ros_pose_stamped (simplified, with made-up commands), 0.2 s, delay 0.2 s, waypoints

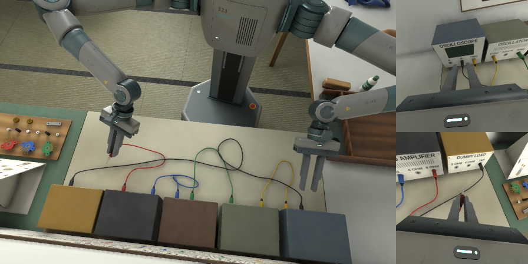R 673 -309 80, 56 -20 -80, -22 -97 8, 13. L 597 390 112, 81 16 -57, 19 -98 0, 28. Camera 865 76 925, -39 -12 -91, -30 95 1
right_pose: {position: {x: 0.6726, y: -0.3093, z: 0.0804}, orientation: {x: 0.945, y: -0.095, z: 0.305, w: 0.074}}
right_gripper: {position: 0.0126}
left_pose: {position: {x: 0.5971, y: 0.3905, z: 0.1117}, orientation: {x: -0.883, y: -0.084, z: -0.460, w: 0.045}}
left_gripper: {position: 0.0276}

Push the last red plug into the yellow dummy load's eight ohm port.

right_pose: {position: {x: 0.7057, y: -0.3262, z: 0.0633}, orientation: {x: 0.927, y: 0.026, z: 0.373, w: -0.001}}
right_gripper: {position: 0.0008}
left_pose: {position: {x: 0.5971, y: 0.3908, z: 0.1118}, orientation: {x: -0.883, y: -0.086, z: -0.459, w: 0.043}}
